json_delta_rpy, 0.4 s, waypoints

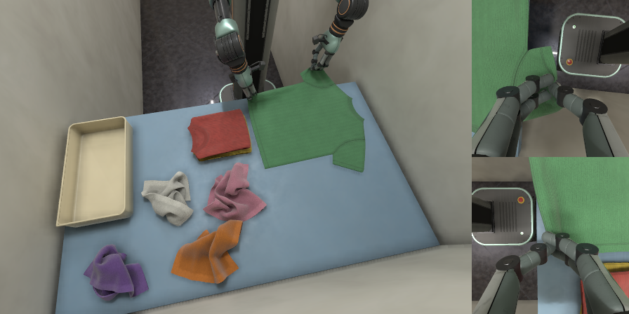R 345 -115 59, 2 34 -94, 100 4 3, 0, tips 0 -1 143, 12 -3 146, -12 8 146. L 264 170 65, 5 -24 -97, -100 -5 -4, 0, tips 0 6 146, 12 -4 147, -12 -5 147. Base. Camera 903 -288 760, -39 8 -92, 19 98 0

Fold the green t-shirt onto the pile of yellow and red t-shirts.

{"right": {"position": {"x": 3.6, "y": 0.3, "z": 4.4}, "rotation": {"roll": -0.6, "pitch": 3.5, "yaw": 0.5}, "thumb": {"thumb_x": 0.0, "thumb_y": 9.7, "thumb_z": -5.3}, "index": {"index_x": 0.0, "index_y": -8.2, "index_z": -4.1}, "middle": {"middle_x": 0.0, "middle_y": -9.9, "middle_z": -4.2}}, "left": {"position": {"x": 7.7, "y": 0.5, "z": 15.5}, "rotation": {"roll": -0.3, "pitch": 2.6, "yaw": -0.5}, "thumb": {"thumb_x": 0.0, "thumb_y": -29.4, "thumb_z": -19.6}, "index": {"index_x": 0.0, "index_y": 23.0, "index_z": -13.4}, "middle": {"middle_x": 0.0, "middle_y": 24.2, "middle_z": -12.9}}, "base": {"forward": 0.1, "left": -0.5, "turn_left": 0.0}}
